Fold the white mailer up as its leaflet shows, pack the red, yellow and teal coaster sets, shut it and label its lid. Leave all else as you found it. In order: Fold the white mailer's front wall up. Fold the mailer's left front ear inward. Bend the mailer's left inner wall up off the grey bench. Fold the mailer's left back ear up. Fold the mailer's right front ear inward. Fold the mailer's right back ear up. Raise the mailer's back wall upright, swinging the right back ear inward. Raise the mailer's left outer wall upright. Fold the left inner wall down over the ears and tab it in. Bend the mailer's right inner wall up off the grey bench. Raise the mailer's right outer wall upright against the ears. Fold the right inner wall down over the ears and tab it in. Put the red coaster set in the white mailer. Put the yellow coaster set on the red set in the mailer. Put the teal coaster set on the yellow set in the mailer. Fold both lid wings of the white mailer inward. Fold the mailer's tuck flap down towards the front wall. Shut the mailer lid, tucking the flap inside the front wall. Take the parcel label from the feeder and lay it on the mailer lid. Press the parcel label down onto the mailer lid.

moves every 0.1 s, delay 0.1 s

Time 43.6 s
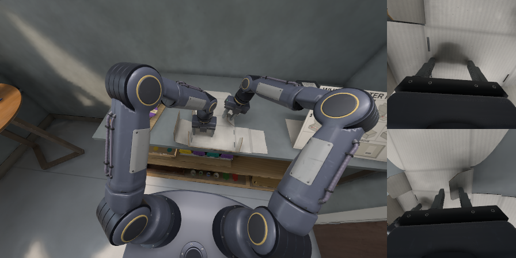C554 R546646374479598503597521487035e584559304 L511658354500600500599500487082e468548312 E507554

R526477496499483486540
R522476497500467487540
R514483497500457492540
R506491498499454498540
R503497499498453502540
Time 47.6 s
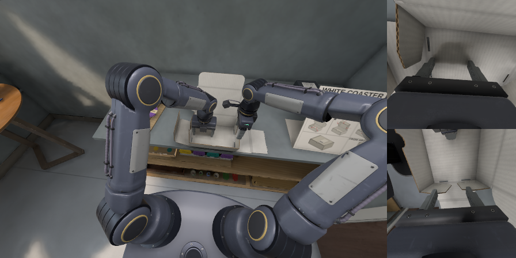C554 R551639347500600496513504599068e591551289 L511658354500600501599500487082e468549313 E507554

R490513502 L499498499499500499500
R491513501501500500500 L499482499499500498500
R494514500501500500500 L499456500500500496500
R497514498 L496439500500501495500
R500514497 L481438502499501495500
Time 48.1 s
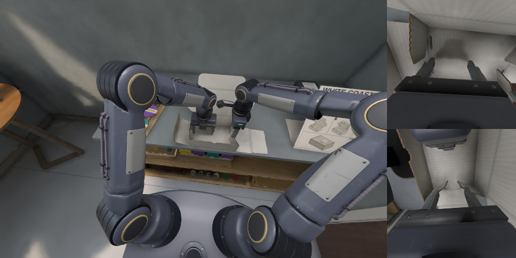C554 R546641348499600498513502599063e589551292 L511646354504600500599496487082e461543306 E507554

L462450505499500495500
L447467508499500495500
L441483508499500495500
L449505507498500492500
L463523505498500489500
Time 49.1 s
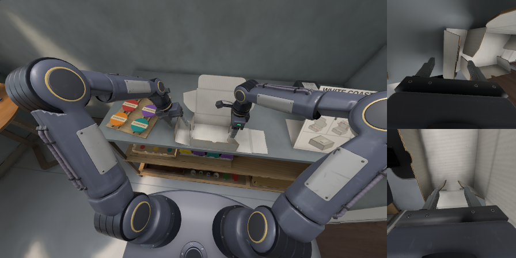C554 R545641348499600498513502599063e590552292 L480646358539592494591461487082e431545306 E507554

hold
hold
L501499499500500500500
L501501499
L503507498
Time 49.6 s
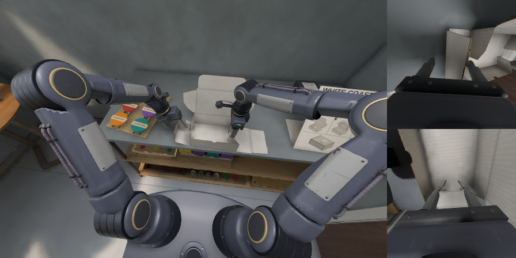C554 R545641348499600498513502599063e590552292 L480649358541591494590458487082e431546307 E507554

L505512498
L510511497
L515505497500500499500
L517500497500500498500
L516497497499499495508
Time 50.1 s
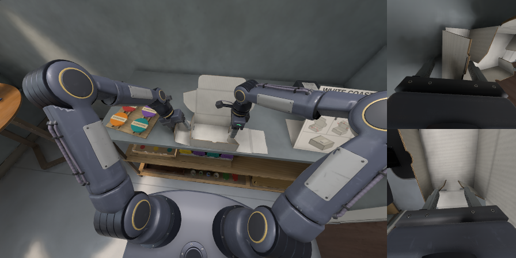C554 R545641348499600498513502599063e590552292 L486653357543590494589457487082e432547310 E507554

L514490498498499490500
L513482498498500486523
L513472498498500483500
L513466498498500481500
R503512495497500500500 L513469498498500483500
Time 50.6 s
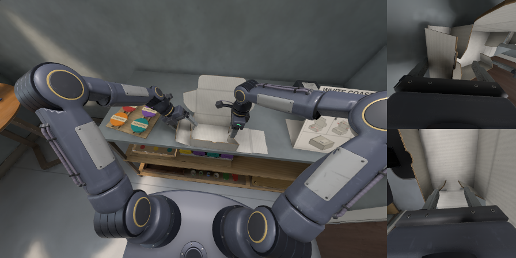C554 R545641348499600498513502599063e590552292 L492643356564577491576436490105e425549308 E507554

R503513493494500500500 L514474498498500485500
L516481497498500489500
L517485497499500493500
L517490496500501496500
L516493497500500497500
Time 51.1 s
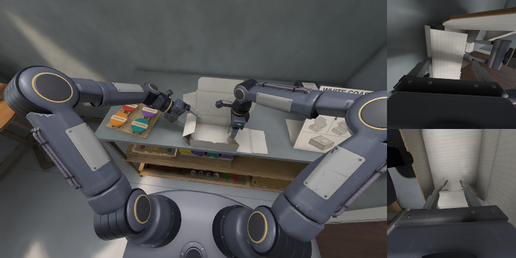C554 R545641348498600494513507599063e590553294 L500633355576564490564423491105e422550307 E507554

L513495497
L510497498
L506498498
hold
hold
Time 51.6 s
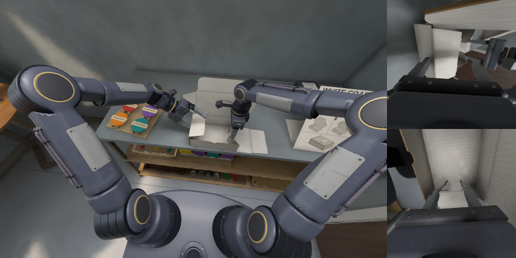C554 R545641347498600493513507599063e590553294 L504632354577563490563422491105e423549308 E507554

hold
L499504500500500500480
L496507501500500500461
L494509501500500502500
L495509500501500506460
L498510500502500511464
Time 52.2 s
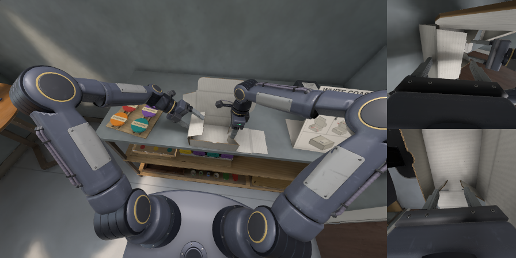C554 R545641347498600493513507599063e590553294 L501635355574566490565425491080e423550308 E507554

L500510500504499515471
L502508502506497517500
L502507502507496518494
L502508503508496519500
L502509504509496518494
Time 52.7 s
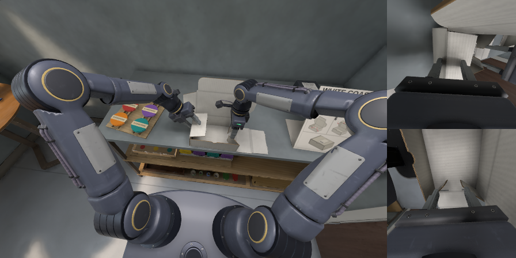C554 R545642347498600493513507599063e590553294 L501639356555584499583446489046e432545306 E507554

L501510505511496518500
L501511506512496518495
L500512507513497517500
L500514509514497516497
L501516510515497516500
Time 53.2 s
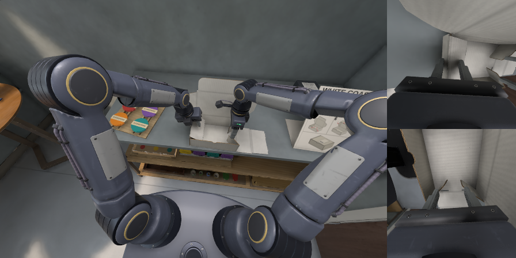C554 R545642348498600493513507599063e590553294 L501645360523595523597480486033e452538300 E507554

L502516511516498514500
L502515512518499510500
L501513511518499506500
L500510509515499503500
R504511497 L498507507511499501488
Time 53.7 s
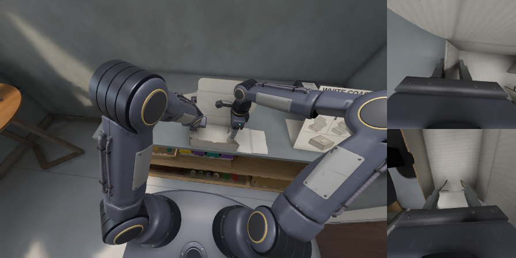C554 R545642348498600493513507599063e589553294 L502652365508586550599499486034e479540292 E507554

L496504505
L493503503502500500478
L492502502
L490502502500499501477
L495502501
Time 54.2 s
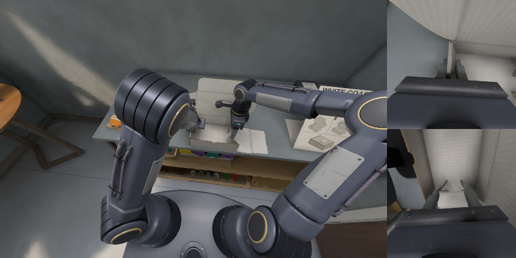C554 R545642348498600493513507599063e590553294 L500653367508584554599500486013e483541290 E507554

hold
L498505500
L498509500500499500496
L499513500
L499517500499500501503
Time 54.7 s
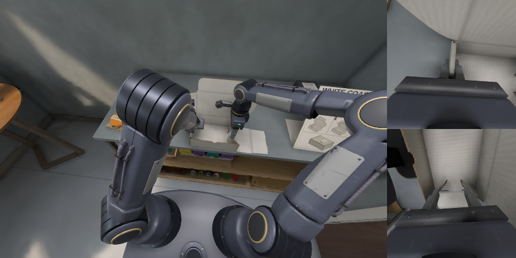C554 R545642348498600494513507599062e590553294 L499654367508583555599500486010e485541291 E507554

L499518500
L500518500
L500518501501500499500
hold
hold
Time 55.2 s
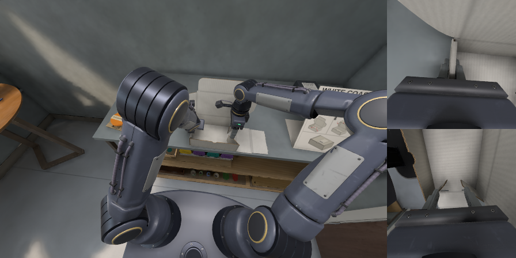C554 R545642348498600494513507599063e590553295 L500655367508585552599499486013e482541294 E507554

hold
hold
L499515502504499501496
L499513502
L500512502
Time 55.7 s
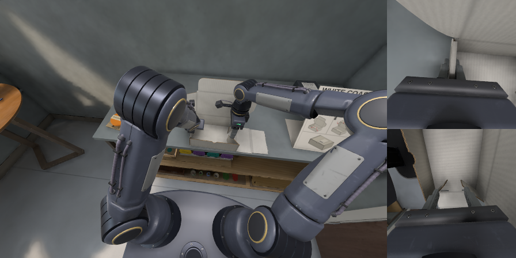C554 R545642348498600493513507599062e590553295 L499655367507585552599500486013e482541294 E507554

L500511502
R504511498499500499500
hold
L500512502503500499500
hold
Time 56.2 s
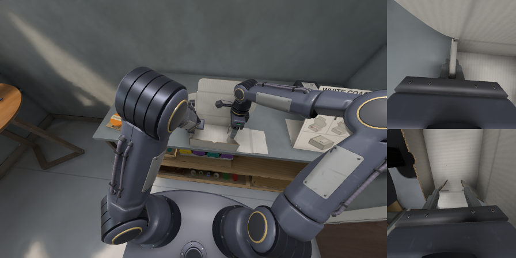C554 R545642348498600493513507599062e590553295 L499655367507585552599500486010e483541293 E507554

hold
R504501498499509499500
R506491498499518499497
R514480500500528499500
R523473501501536499496
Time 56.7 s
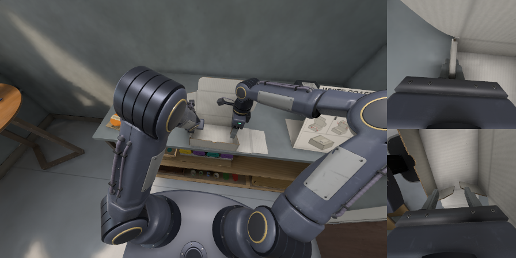C554 R547637347497600492535508593064e589550291 L499655367507585552599500486010e482541293 E507554

R533478500500539499500
R542489499500540499500e508491475
R547499497500540500500
R547506495500539500500
R544513494500539500500
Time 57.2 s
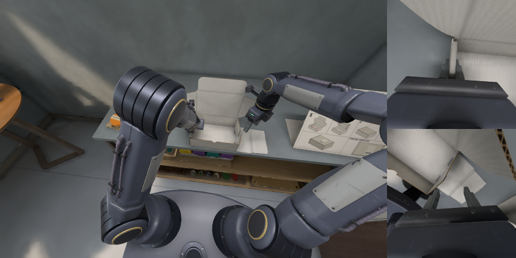C554 R569633346493600497588508547060e592545278 L499655367507585552599500486010e482541293 E507554

R540520494500539499500
R534529495500539499500
R526535497500535500500
R515537498500522500500
R507533499
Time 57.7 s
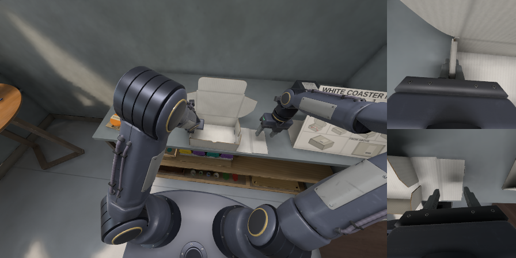C554 R585647344493600501599508487060e594547278 L499655367507585552599500486010e482541293 E507554

R501521500
hold
R499500500
hold
R499500500
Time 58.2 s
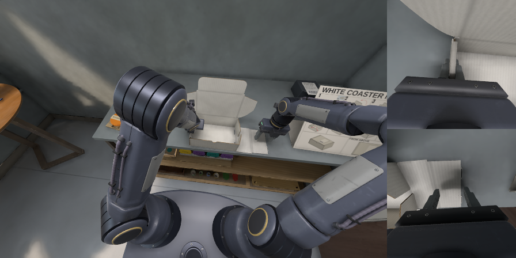C554 R585653344493600501599507487060e595548280 L499655367507585552599500486010e482541293 E507554

R499503500500501500500
R499507500
R500511499
R499513499
R496509500
